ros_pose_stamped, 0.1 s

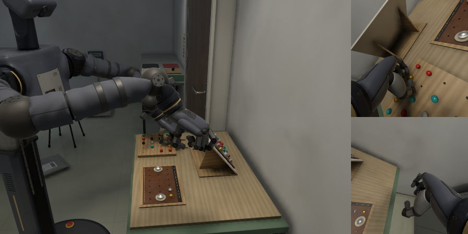R 701 -220 253, 0 0 -100, 100 0 0, 28, tips 16 17 107, 16 77 108, 6 43 74, -10 40 66, -21 39 59. L 538 191 29, 0 0 -100, -99 16 0, 10, tips 17 -29 106, 18 -65 108, 7 -43 74, -10 -40 66, -21 -39 60. Base. Camera 782 -857 625, -19 90 -39, 98 21 1
right_pose: {position: {x: 0.7012, y: -0.2204, z: 0.2534}, orientation: {x: -0.706, y: -0.708, z: 0.002, w: 0.001}}
right_gripper: {position: 0.0281}
right_thumb: {thumb_x: 0.0159, thumb_y: 0.0169, thumb_z: 0.1068}
right_index: {index_x: 0.0160, index_y: 0.0767, index_z: 0.1078}
right_middle: {middle_x: 0.0064, middle_y: 0.0433, middle_z: 0.0741}
right_ring: {ring_x: -0.0099, ring_y: 0.0399, ring_z: 0.0659}
right_little: {little_x: -0.0211, little_y: 0.0387, little_z: 0.0592}
left_pose: {position: {x: 0.5382, y: 0.1914, z: 0.0286}, orientation: {x: 0.649, y: -0.761, z: -0.002, w: 0.001}}
left_gripper: {position: 0.0099}
left_thumb: {thumb_x: 0.0170, thumb_y: -0.0290, thumb_z: 0.1062}
left_index: {index_x: 0.0175, index_y: -0.0648, index_z: 0.1078}
left_middle: {middle_x: 0.0066, middle_y: -0.0431, middle_z: 0.0739}
left_ring: {ring_x: -0.0096, ring_y: -0.0403, ring_z: 0.0659}
left_little: {little_x: -0.0210, little_y: -0.0387, little_z: 0.0596}
base: {forward: 0.0000, left: 0.0000, turn_left: 0.000}

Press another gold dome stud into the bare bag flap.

right_pose: {position: {x: 0.7013, y: -0.2205, z: 0.2533}, orientation: {x: -0.706, y: -0.708, z: 0.002, w: 0.001}}
right_gripper: {position: 0.0284}
right_thumb: {thumb_x: 0.0159, thumb_y: 0.0166, thumb_z: 0.1060}
right_index: {index_x: 0.0160, index_y: 0.0770, index_z: 0.1078}
right_middle: {middle_x: 0.0064, middle_y: 0.0433, middle_z: 0.0742}
right_ring: {ring_x: -0.0099, ring_y: 0.0399, ring_z: 0.0661}
right_little: {little_x: -0.0207, little_y: 0.0390, little_z: 0.0583}
left_pose: {position: {x: 0.5378, y: 0.1915, z: 0.0221}, orientation: {x: 0.650, y: -0.760, z: -0.002, w: 0.001}}
left_gripper: {position: 0.0026}
left_thumb: {thumb_x: 0.0180, thumb_y: -0.0334, thumb_z: 0.1062}
left_index: {index_x: 0.0181, index_y: -0.0595, index_z: 0.1078}
left_middle: {middle_x: 0.0066, middle_y: -0.0431, middle_z: 0.0740}
left_ring: {ring_x: -0.0096, ring_y: -0.0404, ring_z: 0.0660}
left_little: {little_x: -0.0208, little_y: -0.0386, little_z: 0.0597}
base: {forward: 0.0001, left: 0.0000, turn_left: 0.000}
